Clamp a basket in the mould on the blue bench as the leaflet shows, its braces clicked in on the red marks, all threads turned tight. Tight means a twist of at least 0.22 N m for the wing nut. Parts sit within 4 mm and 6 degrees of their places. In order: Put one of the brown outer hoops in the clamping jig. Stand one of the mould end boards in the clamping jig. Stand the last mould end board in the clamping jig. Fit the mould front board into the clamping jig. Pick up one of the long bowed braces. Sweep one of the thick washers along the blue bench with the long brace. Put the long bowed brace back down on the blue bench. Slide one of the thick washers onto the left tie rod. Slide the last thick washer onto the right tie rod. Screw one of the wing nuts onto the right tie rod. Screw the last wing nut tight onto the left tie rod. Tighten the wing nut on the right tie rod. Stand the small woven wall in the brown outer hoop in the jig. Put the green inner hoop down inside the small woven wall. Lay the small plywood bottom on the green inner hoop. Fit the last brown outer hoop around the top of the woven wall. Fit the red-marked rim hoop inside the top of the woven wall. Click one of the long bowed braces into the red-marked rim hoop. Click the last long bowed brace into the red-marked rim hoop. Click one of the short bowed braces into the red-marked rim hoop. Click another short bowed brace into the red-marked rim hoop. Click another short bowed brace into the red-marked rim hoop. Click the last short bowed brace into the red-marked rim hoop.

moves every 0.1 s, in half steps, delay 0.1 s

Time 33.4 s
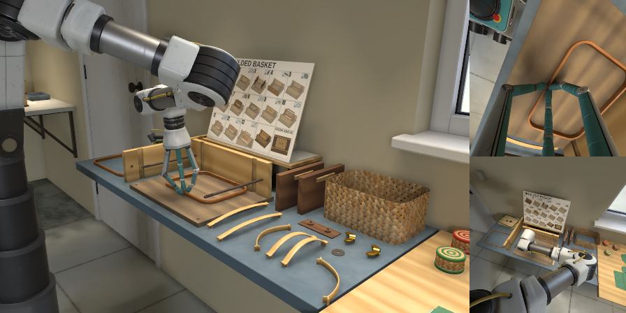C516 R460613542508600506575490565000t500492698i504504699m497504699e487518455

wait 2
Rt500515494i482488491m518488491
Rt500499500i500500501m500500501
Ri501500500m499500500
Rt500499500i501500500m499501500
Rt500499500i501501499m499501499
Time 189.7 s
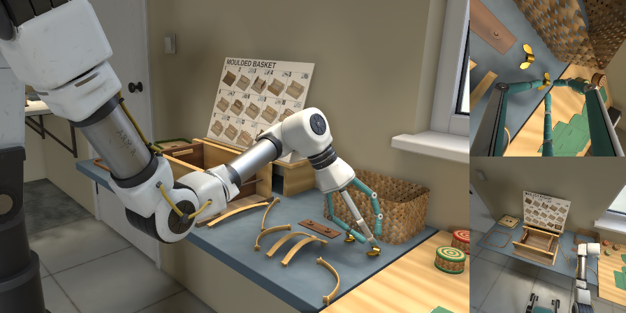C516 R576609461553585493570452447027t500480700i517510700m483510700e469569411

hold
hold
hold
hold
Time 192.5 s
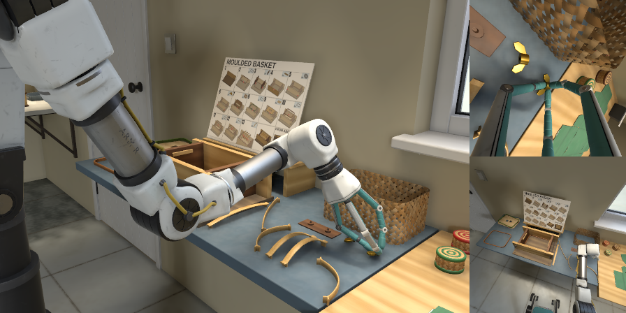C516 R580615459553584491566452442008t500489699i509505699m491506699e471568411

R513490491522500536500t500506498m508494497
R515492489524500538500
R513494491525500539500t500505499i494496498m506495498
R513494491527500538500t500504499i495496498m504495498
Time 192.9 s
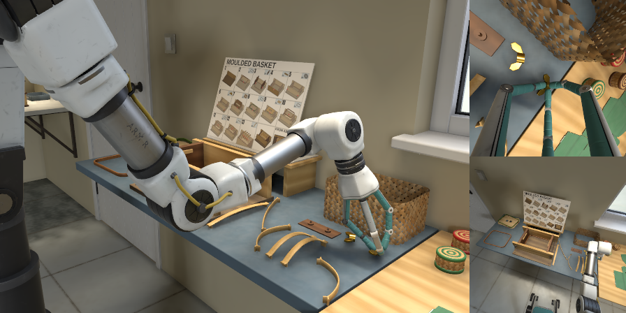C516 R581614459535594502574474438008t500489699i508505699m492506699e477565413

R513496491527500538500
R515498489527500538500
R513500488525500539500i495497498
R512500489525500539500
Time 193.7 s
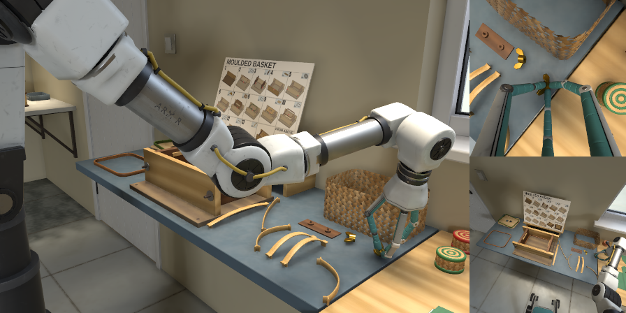C516 R584615457490595531573528438008t500489699i508505699m492505699e500549414

hold
R499500499509500510500
Rt500505498i496497498
R496496501t500506498i495496498m505495498
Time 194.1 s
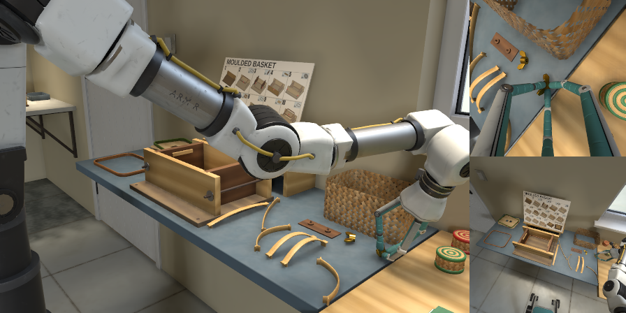C516 R585615457478589540568543441007t500488699i508505699m492505699e510540411

Ri496496498m504496498
Ri497497499m504496499
Rt500504499m503497499
Rt500502500i499499500m501499500
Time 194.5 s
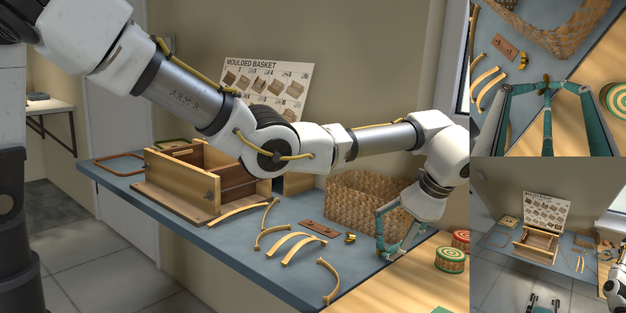C516 R585615457478589540568543441007t500489699i508504699m492505699e510540411

R499496499t500499500i500501500m500500499
Ri501501500m499501500
R500494497t500498500i502501500m498501500
R499492496t500497500i503501500m497501500
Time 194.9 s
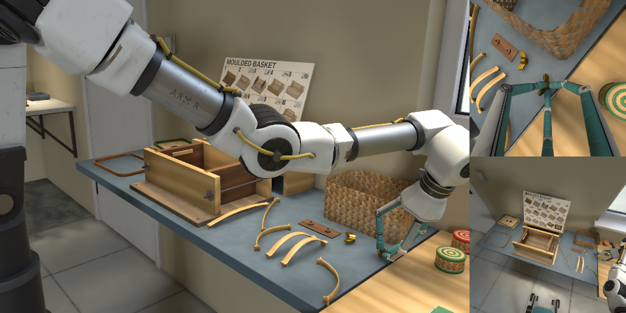C516 R585615457478589540568543441009t500488699i509505699m491505699e510539411

R499488496t500495500i506503500m495503500
R497476497496500498500t500492500i508505500m492505500
R497462497492498494500t500494500i507504500
R493460504477490483500
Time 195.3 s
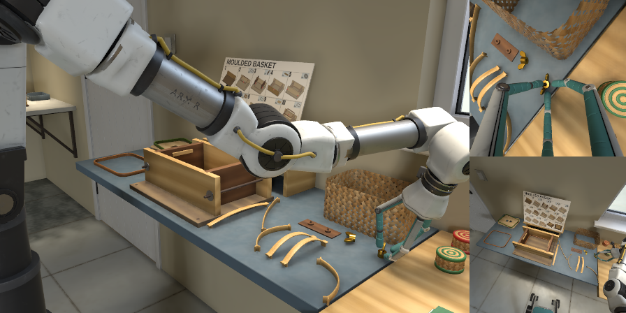C516 R586613456478590539569542441024t500481699i516509699m484509699e511539411

R485468513462482473500
R479478525446476465500
R479484527442476461500
R484490520456480470500
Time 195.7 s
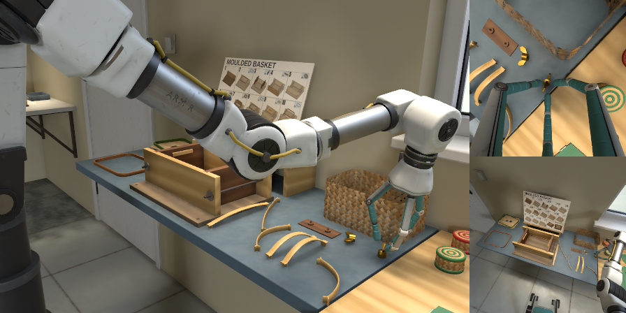C516 R584609457490598515579517442029t500479699i518510699m482510699e505542416

R491492511475488482500
hold
hold
hold
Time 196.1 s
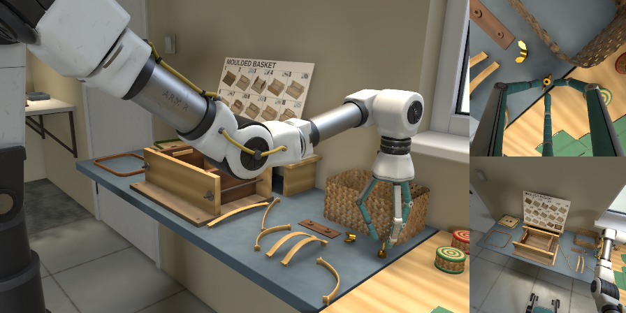C516 R584608458501600500584499446029t500479699i518510699m482510699e501544420

hold
hold
hold
hold
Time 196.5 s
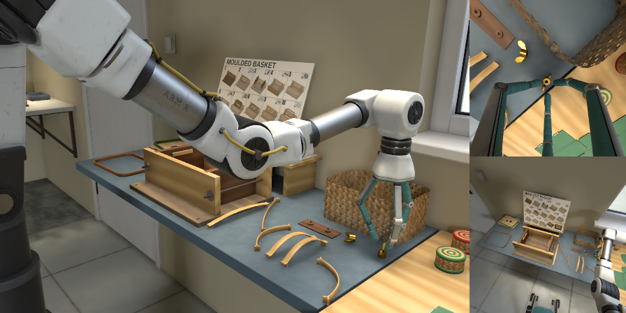C516 R584609458501600500584499446029t500479699i518510699m482510699e501544420

hold
hold
hold
hold
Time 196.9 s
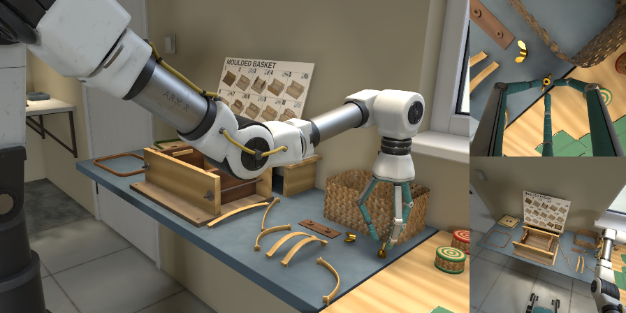C516 R584609458501600500584500446029t500479699i518510699m482510699e501544420

hold
hold
hold
hold
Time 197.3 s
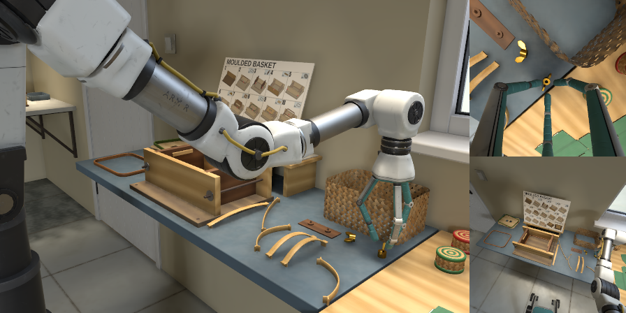C516 R584609458501600500584500446029t500479699i518510699m482510699e501544420

R493500504500492500500
R491502505499484501500
R491506505499484501500
R494508503
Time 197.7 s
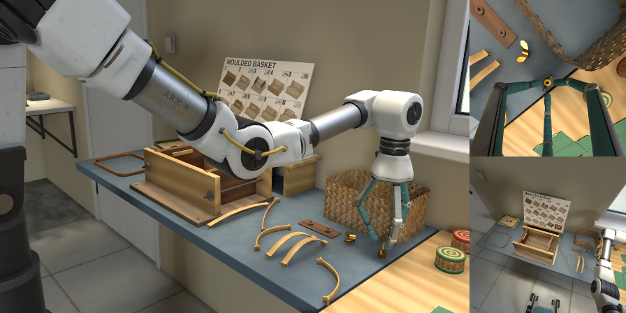C516 R583609458500600500587500451029t500479699i518510699m482510699e500544420

R496518501
R497526500
R496534498
R496534498
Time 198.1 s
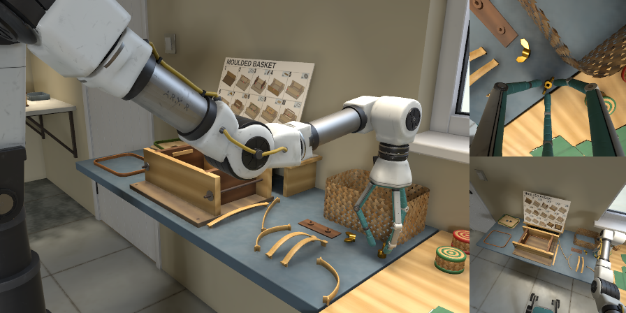C516 R583613459500600499588500453029t500479699i518510699m482510699e501544420

R496524498
hold
hold
hold
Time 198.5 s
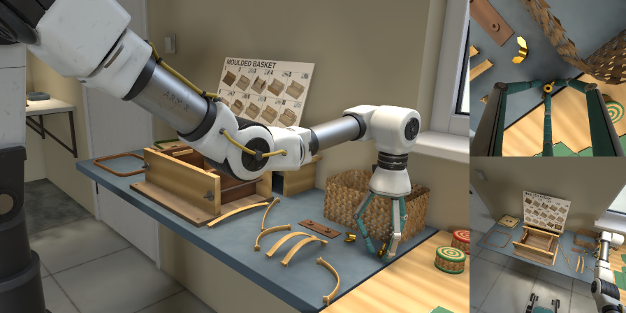C516 R583617458500600499588500453029t500479699i518510699m482510699e501545419

hold
hold
Ri501501501
hold
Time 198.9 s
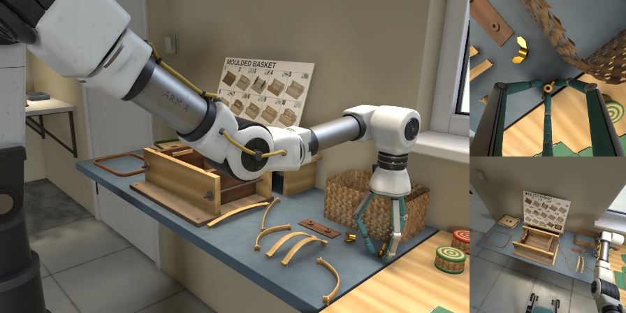C516 R583617458500600499588500453029t500479699i518510699m482510699e501545419

hold
Rt500504500i496498500m504498500
hold
Rt500504500i496498500
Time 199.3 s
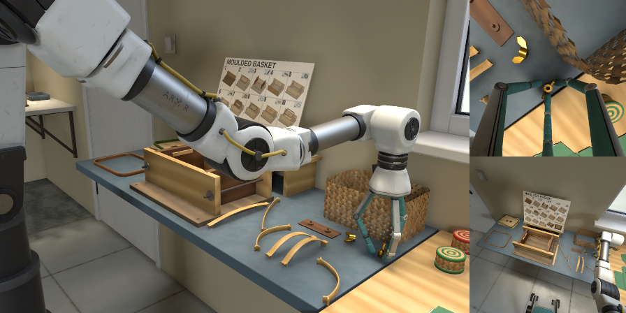C516 R583617458500600499588500453025t500481699i517510699m483510699e501545419

Rt500504500i496498500m504498500
Rt500504500i496498500
Rt500504500i496498500m504498500
Rt500499500i496498500m504497500
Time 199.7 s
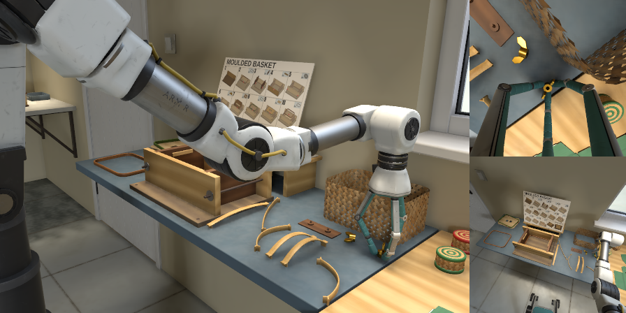C516 R583617458500600499588500453018t500485699i514508699m487508699e501545419

Ri496497500m499500500
Ri495497500
Rt500509498i492495497m509495497
Rt500517494i483490492m520489492
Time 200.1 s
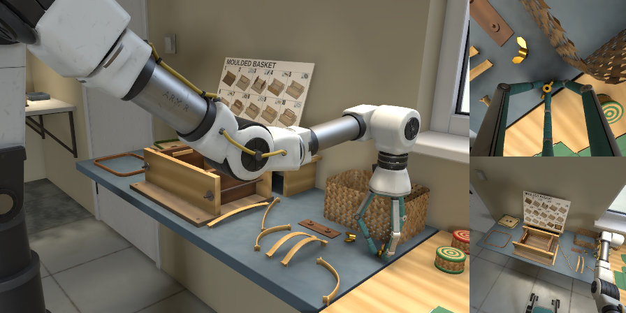C516 R583617458500600499588500453017t500484700i511506700m487508700e501545419

Rt500522491i476486487m528484487
Rt500520492
Rm526483488
Ri476488489
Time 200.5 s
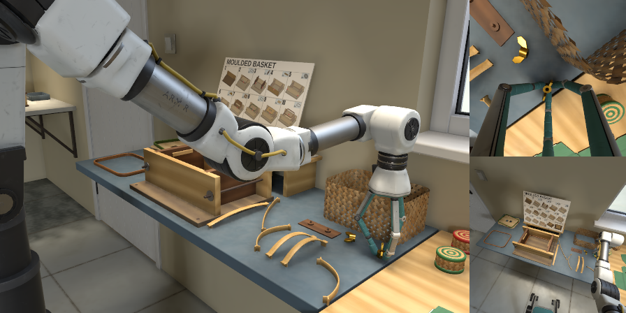C516 R583617458500600499588500453012t500487698i509505698m489508699e501545419

hold
hold
hold
hold
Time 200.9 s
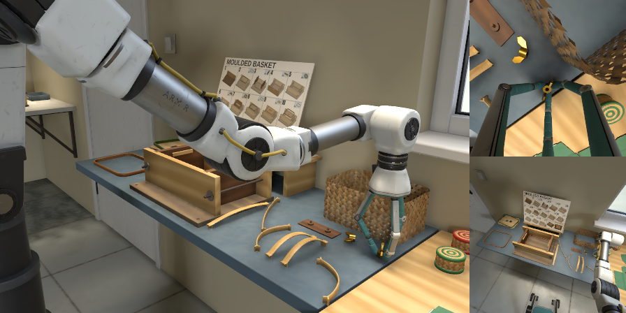C516 R583617458500600499588500453012t500488698i509505698m489508699e501545419

hold
hold
hold
R485466508504490496500
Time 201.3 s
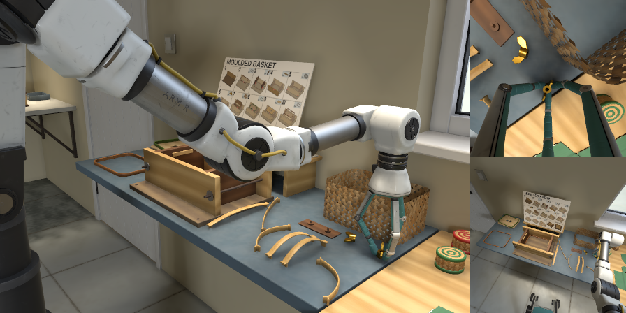C516 R583617458500600499588500453012t500488698i509505698m489508699e501545419

R472436514508480490500i476489489m526483487
R447412525514462479500
R424410529517446471500e421582467
R401422534519432464500e403596450
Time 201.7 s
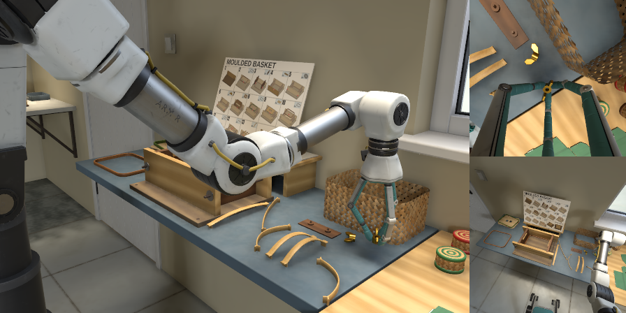C516 R580609461505600504592497462012t500488698i509506698m488508699e495550418

R390438533517426457500
R380460531513424452500
R376478527511424447500
R370492524505426444500
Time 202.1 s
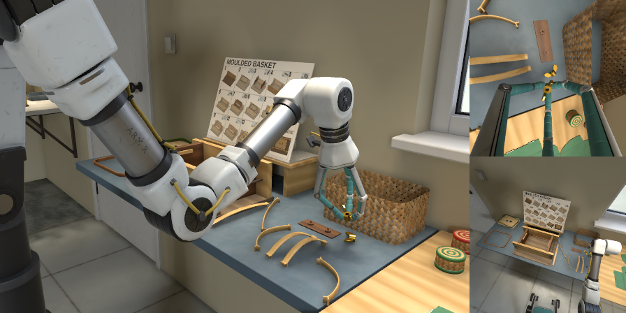C516 R562597468527594522596471506012t500488698i509506698m488508699e477567409

R367504521503428441500
R367510521500432438500t500518494i476490490m527483487
R369516520497434435500
R369516520493438430500
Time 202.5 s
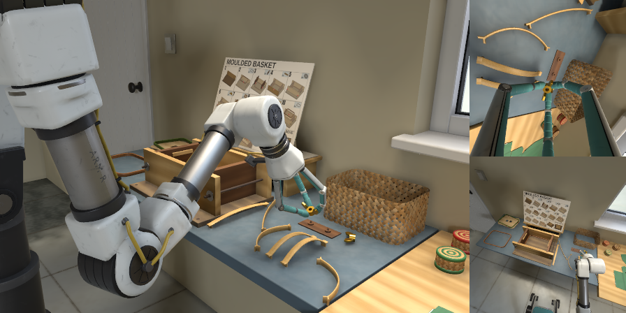C516 R541597473546580538569441541012t500488698i509506698m488508699e458579387

R370516521489442429500e436502356
R374514526486446426500
R377512529485450424500
R381510533482454421500
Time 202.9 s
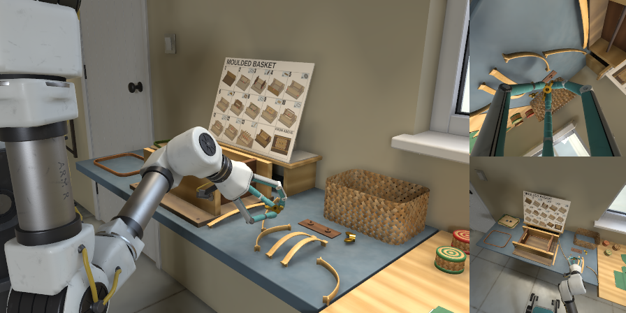C516 R521599477561560551522425562012t500488698i509506699m488508699e445581363

R382506537480458418500e467490443
R383506542477464415500e480494467
R383508547477470415500e495498488
R380512553488480424500e502502514
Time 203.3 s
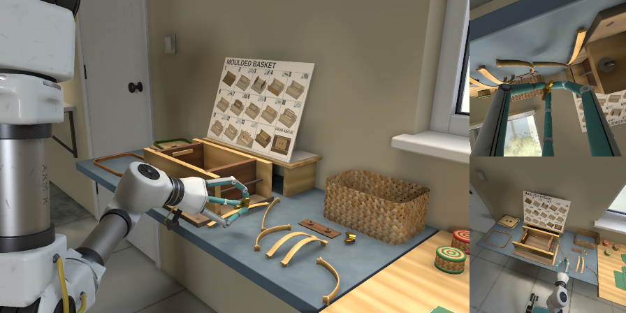C516 R502599484571536560472436571012t500488698i509506699m488508699e438579353

R379516557503488438500e505508536
R376522557515494454500e503510557
R380528556520496465500t500517494i476490489m528483486e496510569
R412520540517498477500
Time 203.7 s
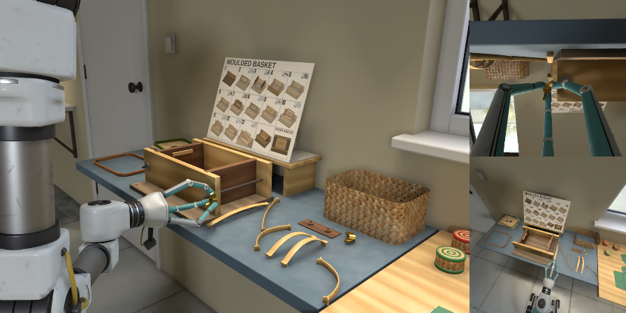C516 R482601494576509565447450569012t500488698i509506699m488508699e438580358

R452510522
hold
hold
hold
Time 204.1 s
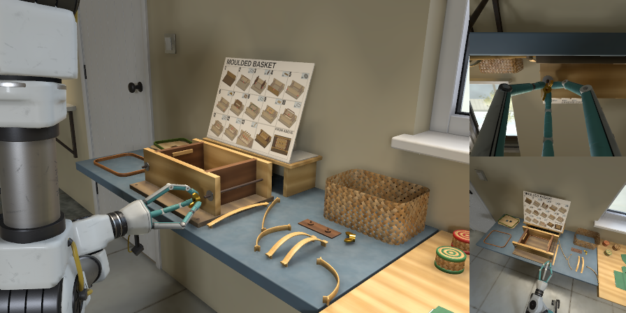C516 R474602498576500566443450565012t500488698i509506699m489508699e437581366

hold
hold
Ri475491490
R499500501
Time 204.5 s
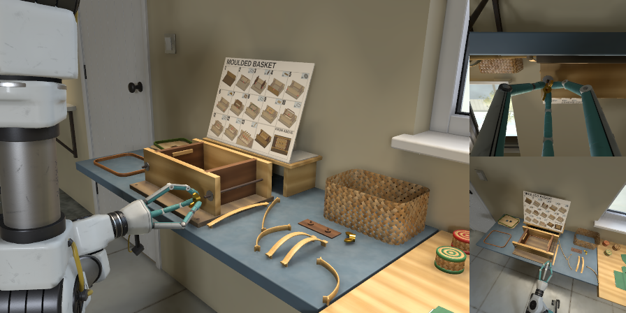C516 R474602498575500566443450565012t500488698i509506699m489508699e437581365

hold
hold
hold
hold
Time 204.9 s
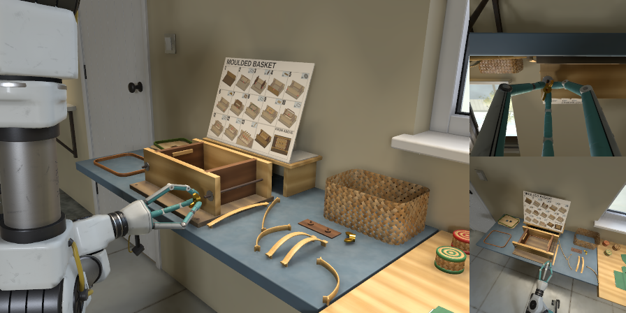C516 R474603498575500566443450565012t500488698i509507699m489508699e437581366

R504498504500498500500
R509498510
R513498515
R515500516
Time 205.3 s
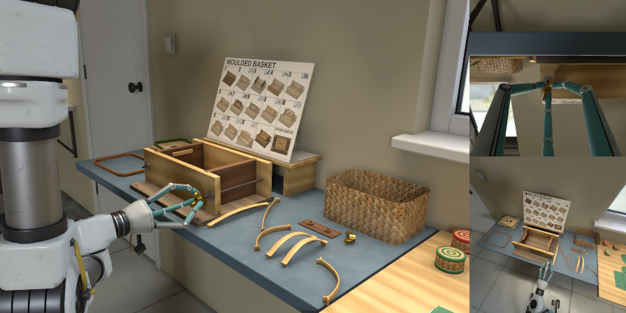C516 R475602499575500566443450565012t500488698i509507699m489508699e438581366

R511498515m529483485
R509498510
R508498509
R507498507
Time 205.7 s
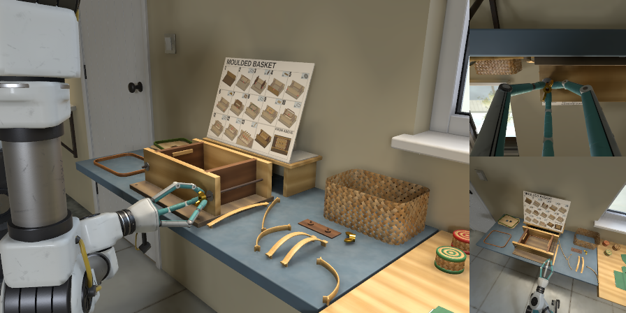C516 R477603501575500566443450565012t500488698i509507699m489508699e439581368

hold
hold
R499498501
hold
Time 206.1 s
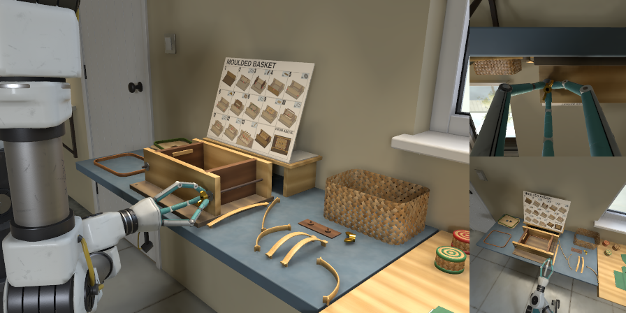C516 R478603502575500566442450565012t500488698i509507699m489508699e439581369

hold
hold
hold
hold
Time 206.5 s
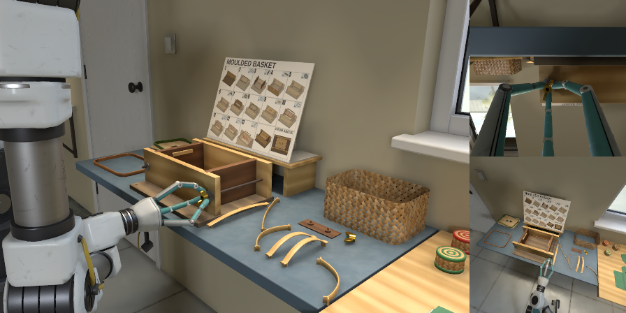C516 R478603502575500566443450565012t500488698i509507699m489508699e439581369

R505498506
R512498513
R512498513t500516495i474492489
hold
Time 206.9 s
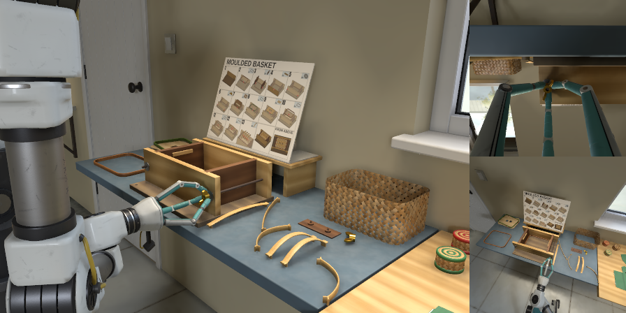C516 R479603503575500566442450565012t500488698i509507699m489508699e440581369

hold
hold
hold
hold
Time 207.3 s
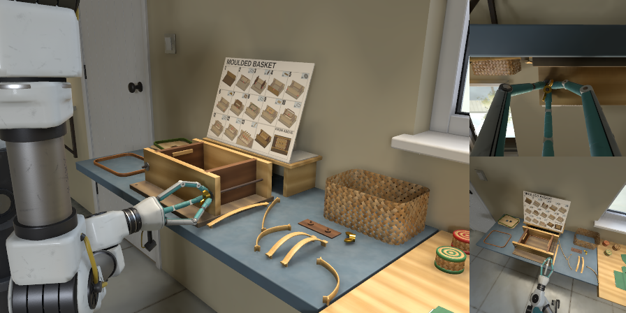C516 R480603504575500566442450565012t500488699i509507699m489508699e440581370

hold
R499498499t500515495i477492491m526484487
R494498497t500507498i489497496m512493495
R490498492t500499500i500500501m500500501
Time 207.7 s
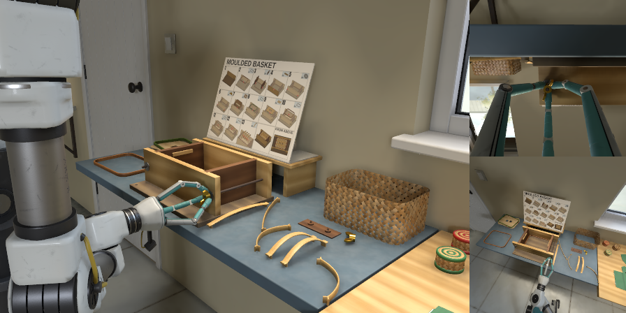C516 R480603503575500566442450565012t500488699i509507699m489508699e440581370

R486496491i501500500m499500500
R480490496t500498500i501501500m499500500
R477484505t500498500i501501499m499500499
R474486516t500497499i502502499m497502499
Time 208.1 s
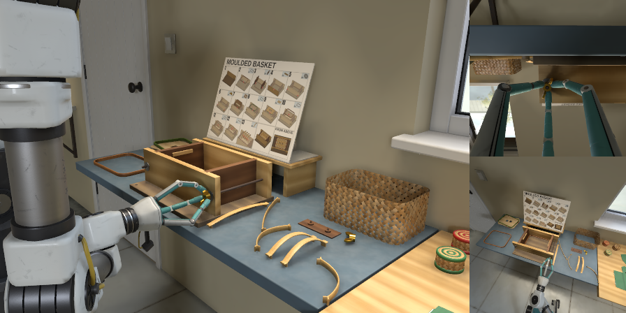C516 R478602503575500566443450565017t500484699i511508700m488509699e439581369

R469492526t500492499i510505500m491504500
R464500535t500488499i514507500m487506500
R461502544t500483499i517508500m484508500
R461492546t500479499i516508500m485508500
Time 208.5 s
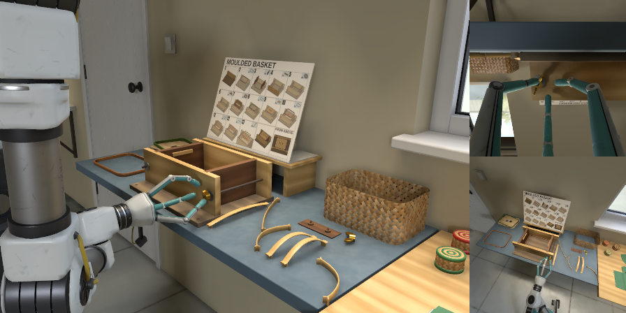C516 R474601506575500566443450565044t500468699i523514699m477514699e436581373

R461472544t500485499
R476450524
R494438503t500501500
R519444477t500507500
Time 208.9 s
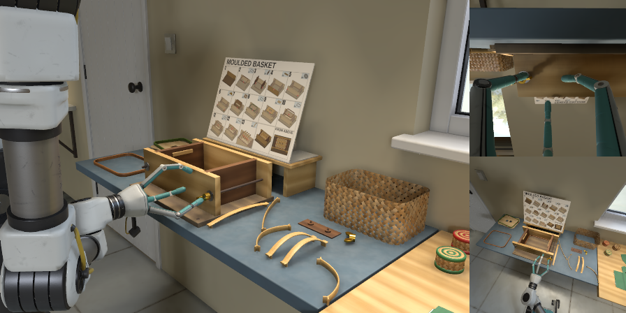C516 R468597513575501566443450565077t500446698i535520699m465521699e432581379

R537460458t500507501
R543492450t500508501
R539526454t500504501
R522552474t500501501
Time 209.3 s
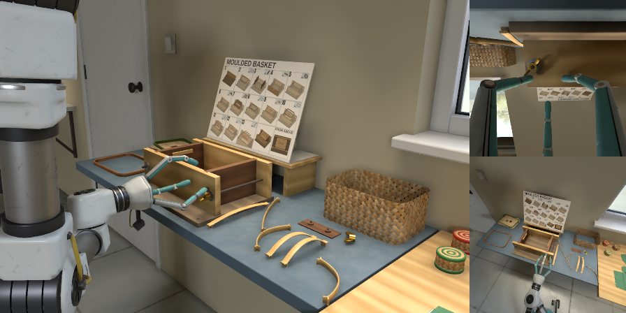C516 R473591508575500567443450565070t500457699i536520699m465521699e434581372

R504564496
R481556523
R463538539t500498500
R455504549
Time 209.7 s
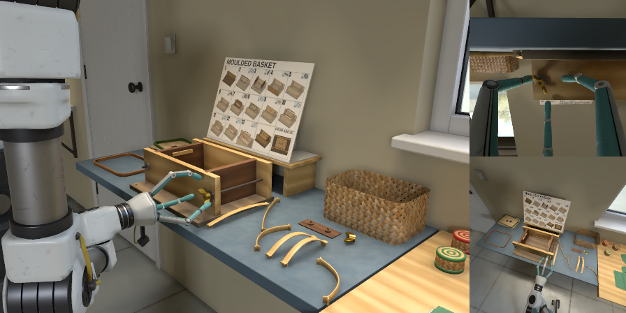C516 R475600505575500566442450565069t500459700i536520699m465521699e438581372

R457474548
R470448530
R490436509t500504500
R514440482
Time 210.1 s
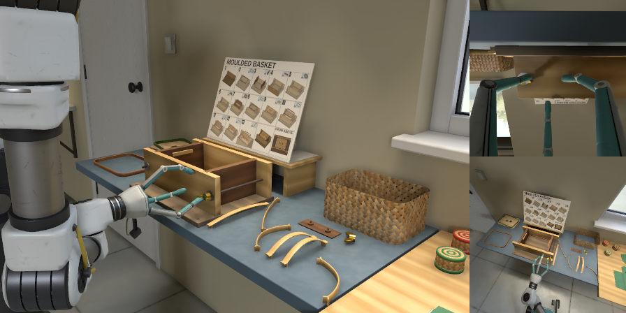C516 R469598513575500566443450565072t500454700i536520699m465521699e433581379

R531454463t500505500
R542486451
R540518452
R525548469t500498500
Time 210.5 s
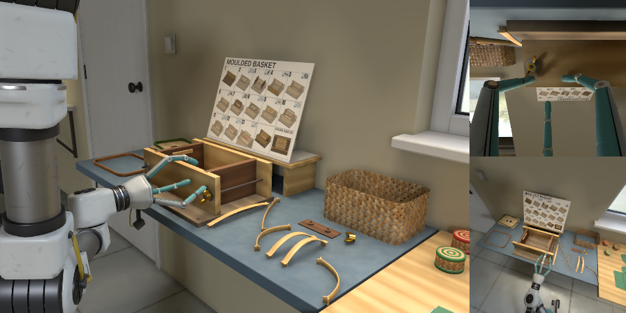C516 R474591507575500567443450565067t500462699i536520699m465521699e434581373

R509562489t500496500
R485558516t500495500
R467544535t500495500
R457512548
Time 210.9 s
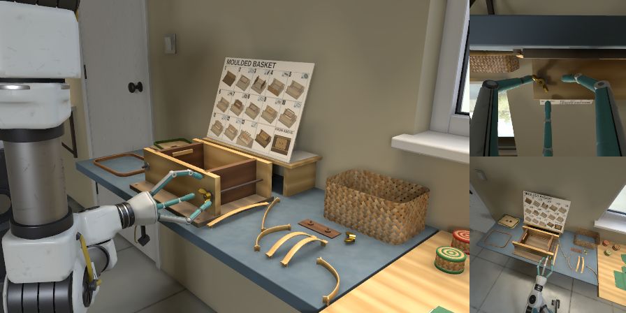C516 R475601506575500566442450565069t500458699i536520699m465521699e438581371

R455482549t500499500
R467454535
R484438515t500503500
R508436488t500505500
